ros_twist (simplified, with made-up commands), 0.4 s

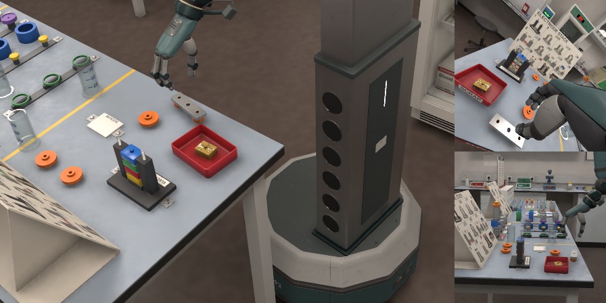R 82 433 972, -3 1 -100, 12 99 0, 42, tips 15 18 124, 21 75 125, 5 76 125. Base. Camera -862 1088 1826, 56 -45 -69, -70 -71 -10

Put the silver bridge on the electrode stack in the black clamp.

twist: {linear: {x: 0.011, y: -0.019, z: -0.081}, angular: {x: -0.01, y: -0.02, z: -0.01}}
gripper: {position: 0.042}
thumb: {thumb_x: 0.000, thumb_y: 0.000, thumb_z: 0.000}
index: {index_x: 0.000, index_y: 0.000, index_z: 0.000}
middle: {middle_x: 0.000, middle_y: 0.000, middle_z: 0.000}
cmd_vel: {linear: {x: 0.000, y: 0.000}, angular: {z: 0.000}}
